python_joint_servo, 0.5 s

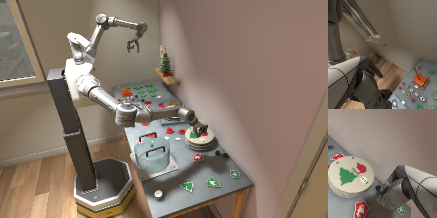R joints 45 79 -56 85 80 -39 11, 687 -570 995, 0 -1 -100, 99 13 0, 0, tips 17 42 134, 19 55 135, 7 47 74, -11 45 65. L joints 133 70 -123 97 139 -115 -162, 509 393 1315, 0 0 -100, 94 -33 0, 43, tips 12 -10 134, 17 -91 136, 7 -47 80, -11 -43 71. Torso joints 812. Base. Camera 147 -1490 1845, 27 81 -52, 94 -34 -3
right.servo_j([0.781, 1.381, -0.985, 1.478, 1.403, -0.681, 0.201])
right.gripper.move(0.000)
right.move_thumb(0.017, 0.042, 0.134)
right.move_index(0.019, 0.055, 0.135)
right.move_middle(0.007, 0.047, 0.074)
right.move_ring(-0.011, 0.045, 0.065)
left.servo_j([2.317, 1.228, -2.149, 1.697, 2.419, -2.010, -2.836])
left.gripper.move(0.043)
left.move_thumb(0.012, -0.010, 0.134)
left.move_index(0.017, -0.091, 0.136)
left.move_middle(0.007, -0.047, 0.080)
left.move_ring(-0.011, -0.043, 0.071)
torso.move(0.812)
base.move(0.000, 0.000, 0.000)

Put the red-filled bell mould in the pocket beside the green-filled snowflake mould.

right.servo_j([0.705, 1.324, -0.992, 1.532, 0.905, -0.786, 0.945])
right.gripper.move(0.041)
right.move_thumb(0.012, 0.009, 0.134)
right.move_index(0.017, 0.090, 0.136)
right.move_middle(0.007, 0.047, 0.079)
right.move_ring(-0.011, 0.043, 0.071)
left.servo_j([2.316, 1.227, -2.148, 1.695, 2.420, -2.010, -2.836])
left.gripper.move(0.042)
left.move_index(0.017, -0.090, 0.136)
left.move_ring(-0.011, -0.044, 0.070)
